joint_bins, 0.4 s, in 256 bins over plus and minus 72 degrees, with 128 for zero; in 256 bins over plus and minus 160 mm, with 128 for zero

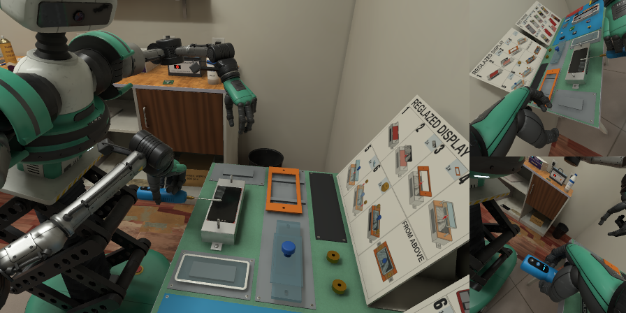R joints 55 58 -50 133 93 -73 -24, 325 -73 39, -13 0 -99, -1 100 0, 26, tips 15 27 124, 23 69 125, 6 69 125, -9 33 87, -21 39 94. L joints 90 74 -70 123 89 -61 3, 481 184 122, 1 -1 -100, -70 71 -1, 42, tips 15 -18 124, 24 -75 125, 6 -76 125, -10 -40 66, -21 -39 60. Torso joints 171. Base. Camera 595 -656 513, -12 85 -51, 99 15 1

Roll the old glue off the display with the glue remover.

128 128 128 128 128 128 128 30 128 128 128 128 128 128 128 128 128 128 128 128 128 128 128 128 128 128 128 128 128 128 113 128 128 128 128 128 128 128 128 128 128 128 128 128 128 128 128 128 128 128
